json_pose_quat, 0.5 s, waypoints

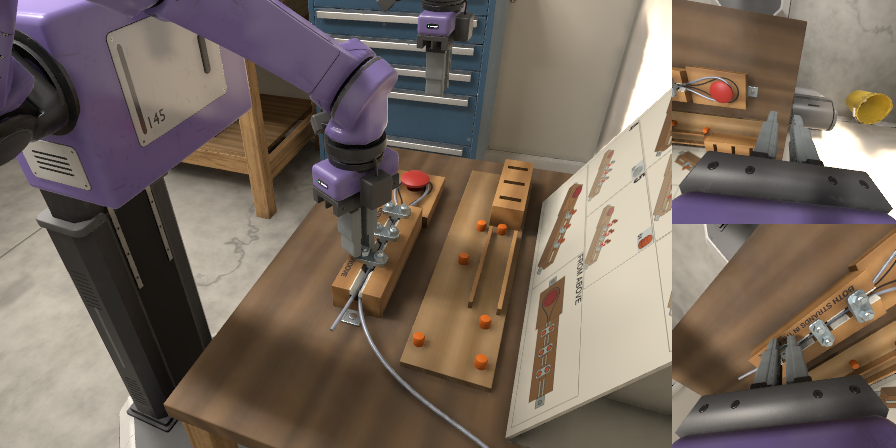R 418 -56 61, 0 0 -100, 46 89 0, 12. L 424 279 143, 0 0 -100, 1 100 0, 20. Base. Camera 623 -520 472, -36 71 -60, 91 42 -5
{"right": {"position": [0.418, -0.056, 0.061], "rotation": [0.002, -0.236, -0.972, 0.002], "gripper": 0.012}, "left": {"position": [0.424, 0.279, 0.143], "rotation": [0.001, 0.006, 1.000, 0.000], "gripper": 0.020}, "base": [0.000, 0.000, 0.000]}

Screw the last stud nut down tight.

{"right": {"position": [0.420, -0.055, 0.061], "rotation": [-0.001, -0.345, -0.939, 0.000], "gripper": 0.027}, "base": [0.000, 0.000, -0.001]}
